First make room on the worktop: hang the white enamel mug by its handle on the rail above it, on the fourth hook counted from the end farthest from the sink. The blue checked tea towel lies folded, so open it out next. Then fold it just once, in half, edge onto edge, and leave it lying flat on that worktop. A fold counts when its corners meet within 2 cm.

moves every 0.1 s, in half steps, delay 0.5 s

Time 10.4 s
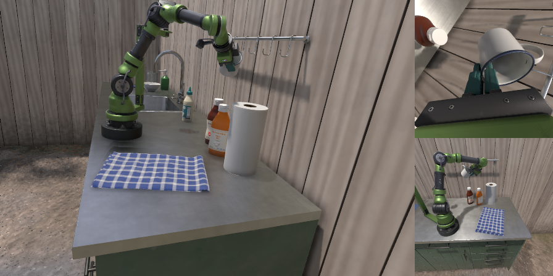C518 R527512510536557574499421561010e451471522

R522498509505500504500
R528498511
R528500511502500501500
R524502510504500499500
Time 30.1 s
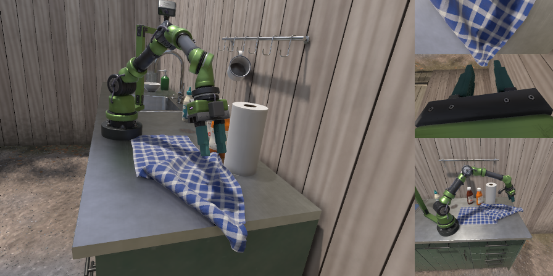C518 R506556405519595474585498553040e465487489

R454478595519512512500
R466494596516510509500
R480512598510508507500e457474550
R492528602505506506500
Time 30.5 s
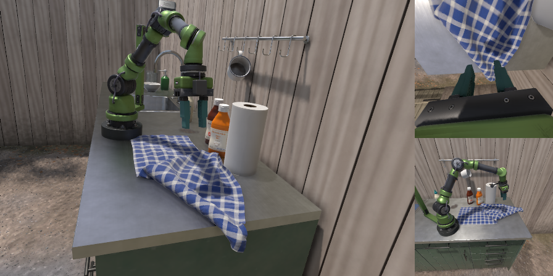C518 R493547422508599488588498547040e457477499

R502540603503504503500
R506546602502504501500
R508550603502506501500
R507550605
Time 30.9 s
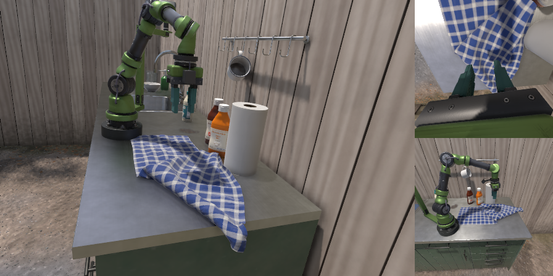C518 R486545443501600499592499540040e446469509

R507548605500504500500
R508548603500504500500
R507544592500504500500
R504538581502504501500
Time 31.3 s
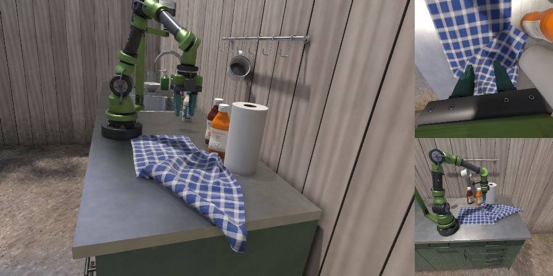C518 R487557469500600500593500536040e436466516

R503528559
R503516537500502500500
R502506515
hold
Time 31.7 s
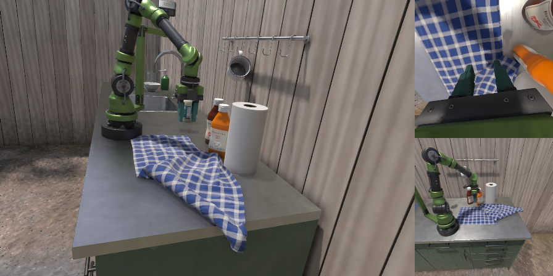C518 R488566488500600499594500534040e431465518

R500500500
hold
R500502500
R500510508
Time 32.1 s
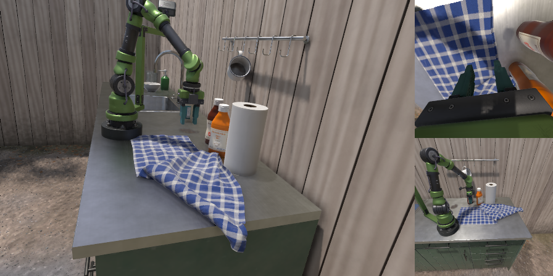C518 R489570497500600499594500533040e432465520

R500520521
R499538537
R499556552
R496566560
R497566558
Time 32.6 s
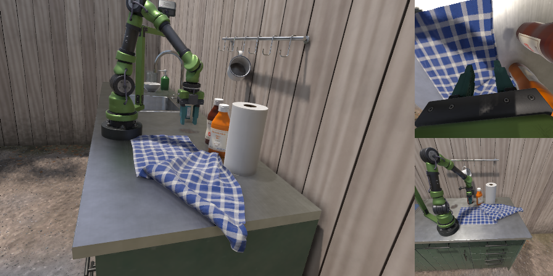C518 R489571498500600500594500533040e432465520

R498556541
R499546523e537518524
R500534508e531516516
R499526502
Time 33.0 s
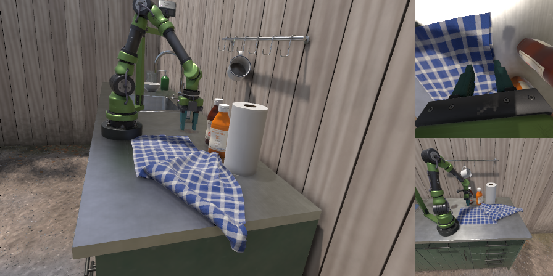C518 R488582508500600500594500533040e439467525

R500514500
hold
R500502500500500500494
hold
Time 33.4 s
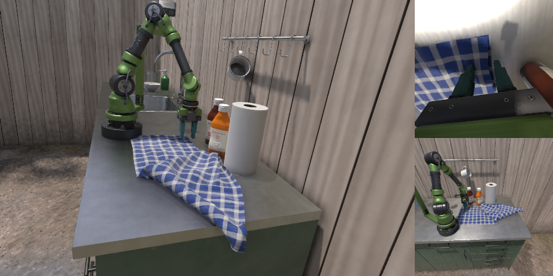C518 R488593514500600499594500533040e448471531

hold
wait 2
R500502500500500500494
hold
R498502499500500500494
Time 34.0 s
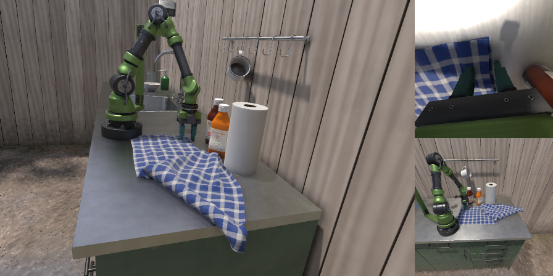C518 R488594514500600500594500533040e449472531

hold
R500502500500500500494
hold
R498502499500500500494
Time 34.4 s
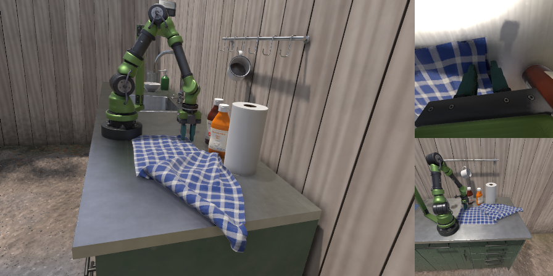C518 R488594514500600500594500533028e449472531

hold
R498502499500500500496
hold
R500502500500500500497
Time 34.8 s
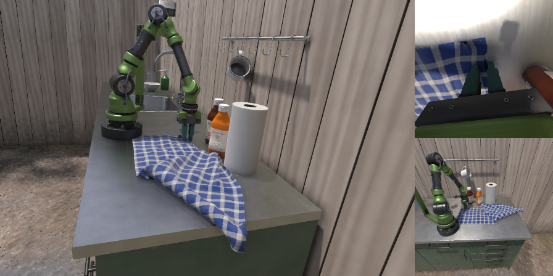C518 R488594514500600500594500533018e449472531

hold
R500502500499500502497
hold
hold
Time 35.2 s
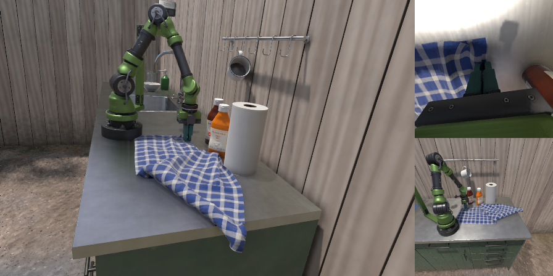C518 R488594514501600500594500533007e449471531

R498502499500500500504
hold
hold
hold
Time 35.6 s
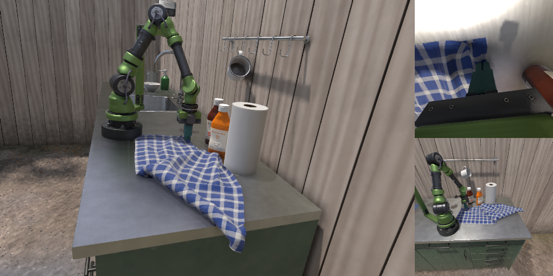C518 R488594514500600500594500533002e449472531

hold
R497490497
R494474494
R489452488
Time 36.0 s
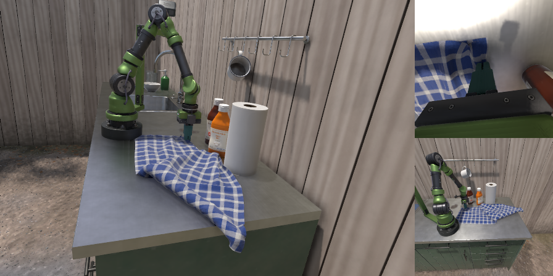C518 R488594514500600500594500533002e449472531

R484434483
R484426472500502500500
R481426461500506500500
R479426445500508500500
R477428432499510502500
R466432427501514504500
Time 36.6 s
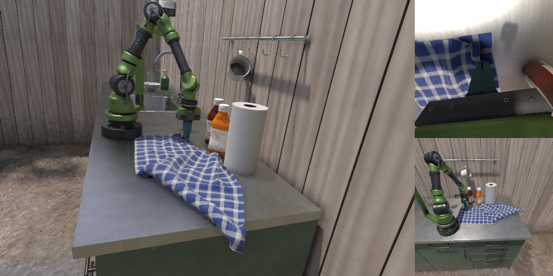C518 R486585512500600500594500533002e439467527

R453436427503514505500
R442444432505516506500
R432450437506516508500
R422458440509516511500
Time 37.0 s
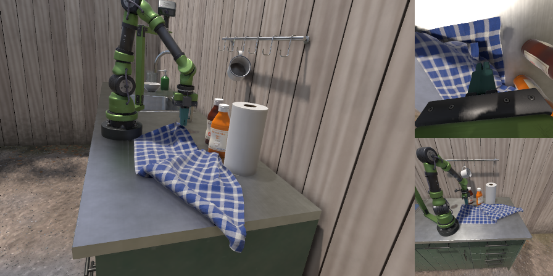C518 R481568500501600500596499528002e421463513

R416466447510518509500e433518486
R411478456510518507500e431522491
R407492463512518508500e439520500
R404510470515518507500e445520508
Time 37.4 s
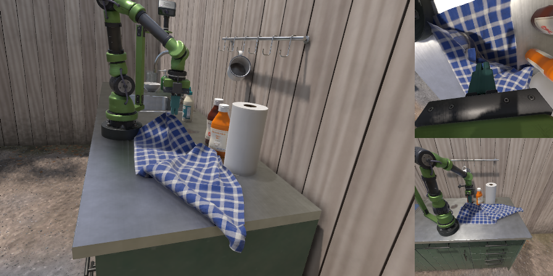C518 R471557487498600503598502518002e403465504

R402524478516518503500
R403538489515516498500
R405548496515516498500e452524521
R411554504514514496500e456524520
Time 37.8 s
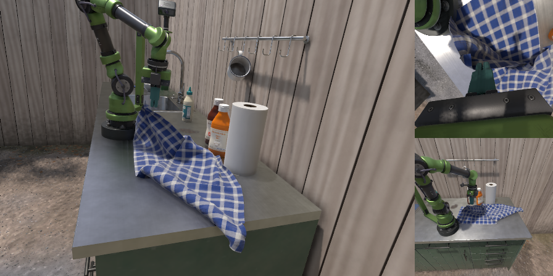C518 R452551476493599512600506505002e388470502

R417560512513512491500e457526522
R423568518512510489500e457528522
R430574524512508489500e457532518
R437574527510508488500
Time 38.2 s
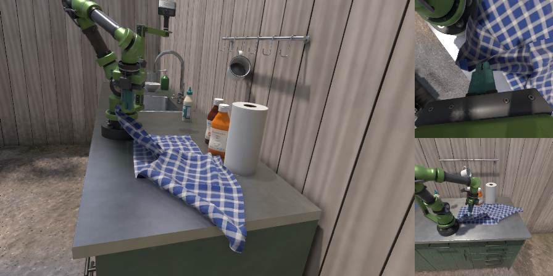C518 R431557472496597524600506493002e376475505

R446570525506506487500
R460560521503504490500
R474548515502502494500
R484538510501500496500
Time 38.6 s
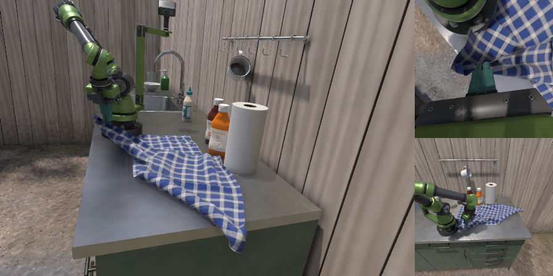C518 R414571475505594534599501484002e366482510

R491528508501500496500
R497514503
R498504499
hold
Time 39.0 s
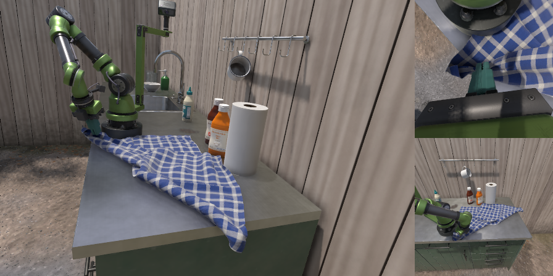C518 R403586481515591538598493480002e359488511

hold
R500498500500500500538
R500496500
R500496500
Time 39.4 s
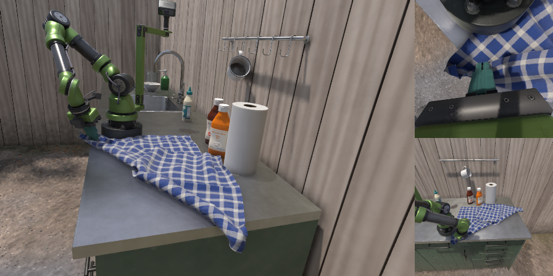C518 R402591482516591539598491480002e358491510

R500496500
hold
R500496500
R501488496
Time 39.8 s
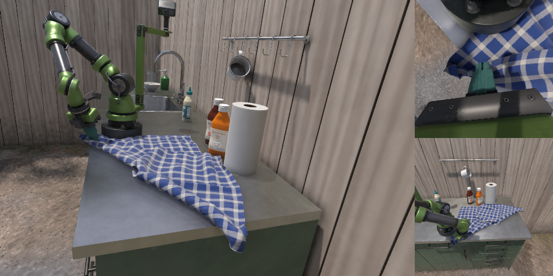C518 R401590482516591539598491480002e358490511

R501476490e505494510
R501458484e510488516
R501442475e518480516
R508432469498498499500e524476511
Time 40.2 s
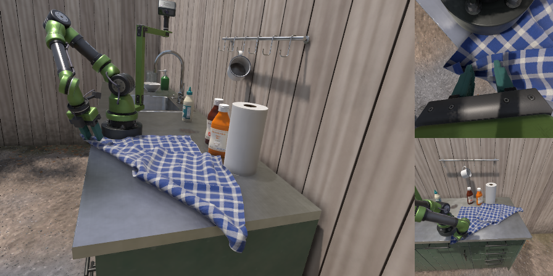C518 R402589482516591539598491480040e358490511

R517432465496494501500e524478505
R535438461491488501500
R553444458485482502500
R568448456480478502500
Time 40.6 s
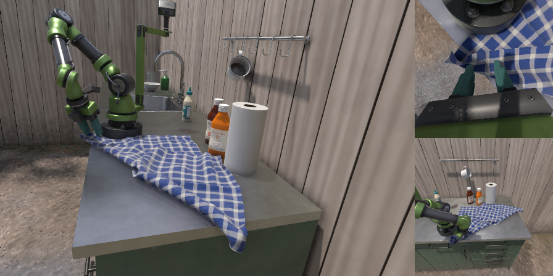C518 R402581478516591538598491480040e361487514

R577452453479474502500e526482462
R582454452478472504500e531482455
R584454451476474503500
R584452451477474501500
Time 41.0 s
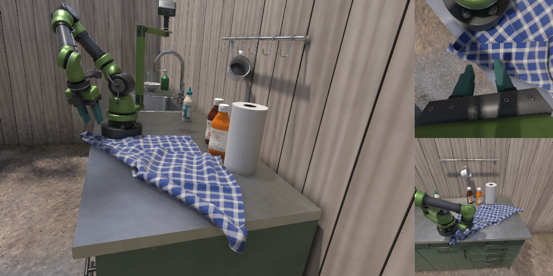C518 R409567470512594533599491489040e366482513

R582454452479474502500
R572458457479476502500e547482470
R561464464481478500500e539488476
R544474474487484500500e529490486
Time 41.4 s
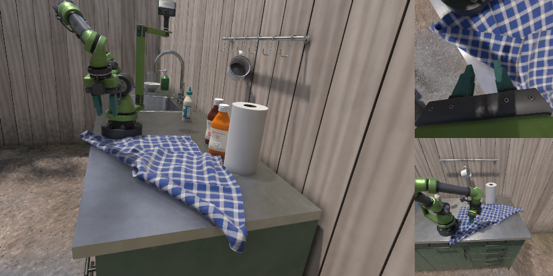C518 R426556459504598518599494510040e374477504

R526486483494492500500e519494491
R511494493
R503498499498500499500
R500500500
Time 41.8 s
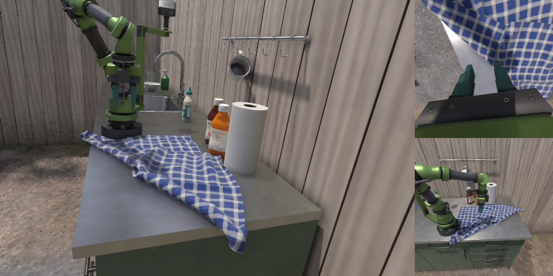C518 R444546449500600502595499531040e384473497

hold
hold
hold
R510506503499492497500
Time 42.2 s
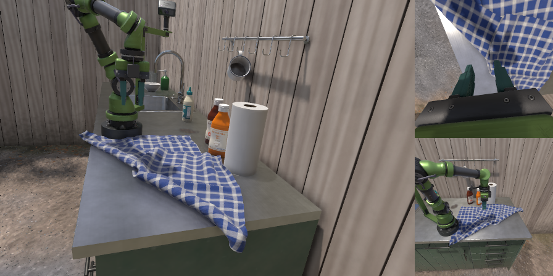C518 R446545448500600500595500533040e387472496

R524514505497484495500
R545522510495472490500
R559530514492462485497
R566534516491458482500e493518460
R568534517491456482500e495520455
R569532519491456482500e504520453
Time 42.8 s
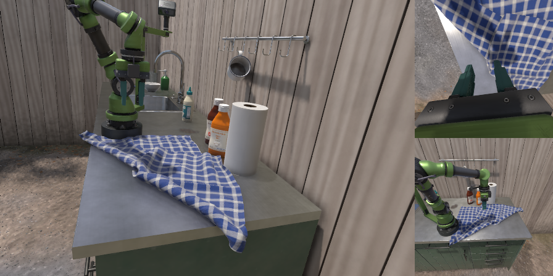C518 R448546448501600499593499536040e387472495

R569532519491456482500
R567534519491456482500
R566532518493458483500
R554526517494466486500e532496485
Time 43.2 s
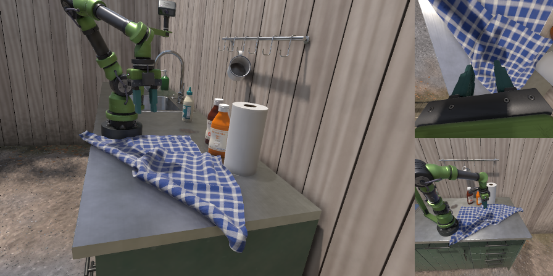C518 R460552451513599495579493561040e387476487

R534518513497476491500e557454545
R516506503497490495497e562442569
R506500495497498497497e535468544
R501498498499500497497e509492513
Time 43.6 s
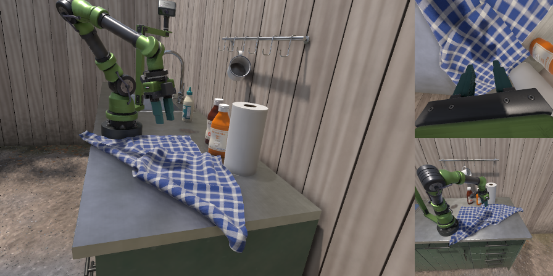C518 R476560455527596496553489584037e390480477

hold
hold
hold
hold
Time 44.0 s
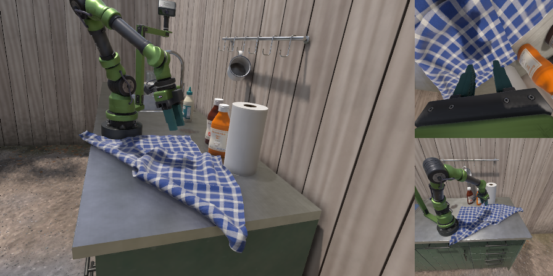C518 R482563457533594497539489591037e401471486

R500500500
R500498500
R499492502500496500500e501496509
R499484502498494499500e504490520
R501480504496492499500e505486531
R500476506494488498500e507484538
R503474509494484498500e512482543
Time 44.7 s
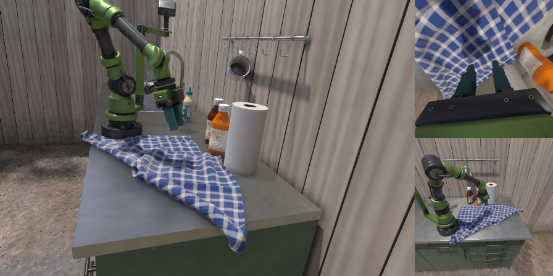C518 R482563457534594497539489591034e400471486

R507474511495482496500e521482548
R510476514495480496500e528482553
R514482517492476498500e536484553
R519490519492474498500e545486550
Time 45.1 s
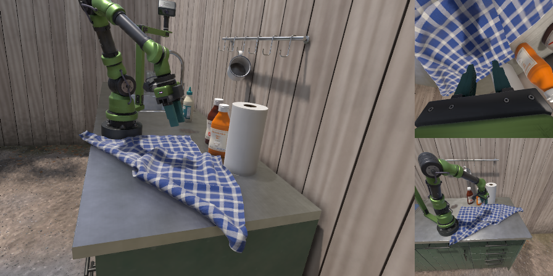C518 R482558458535594497531492595034e401469493

R526498518495474496500e554490542
R529506515497474495500e561494533
R531514514498474493500
R534522511498474493500e568502517
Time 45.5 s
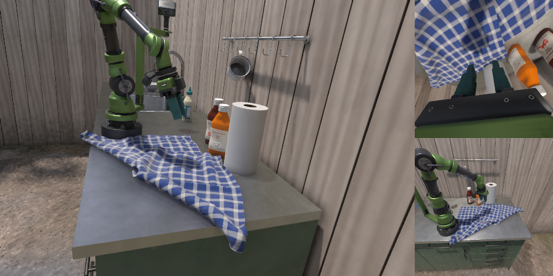C518 R484553461537593498518495598034e407465504

R534528506500476492500e569506507
R531534501501480490500e564510495
R530536499500482487500e557512486
R526534496502484488500e550514482
